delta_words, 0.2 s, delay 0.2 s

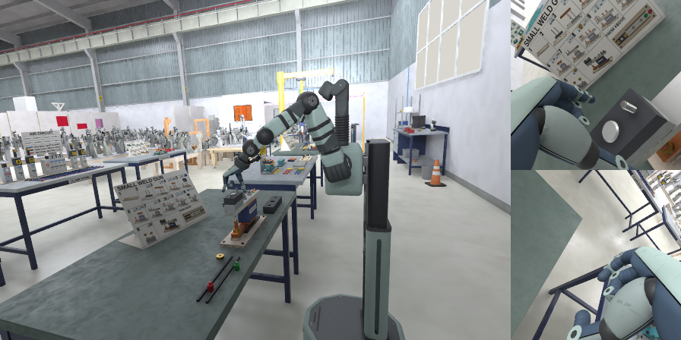R 101 204 1813, 0 100 0, -87 0 49, 26, tips 13 13 91, 13 66 91, 5 37 62, -8 34 55. L -109 289 1074, 1 100 0, 95 -1 -33, 60, tips 12 11 103, 13 -87 105, 5 -36 65, -8 -34 57. Base. Camera 518, -1 19 98, 100 6 0

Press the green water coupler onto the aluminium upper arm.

R right 0 open 1t500500500i500500500m500500500r500500500 L right 1 up 9 near 8 ccw 2 close 3t500497501i500503501m500500498r500500499 B500500500
